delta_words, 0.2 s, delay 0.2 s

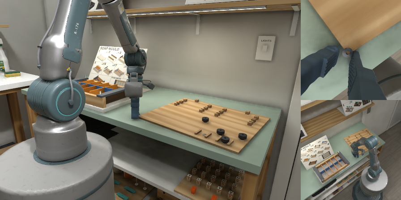R -63 346 860, 0 97 -22, 1 -22 -97, 23. Base. Camera 359, 0 30 95, 100 -1 0

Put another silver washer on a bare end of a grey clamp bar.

R right 0 tipaway 0 close 9 B500500500
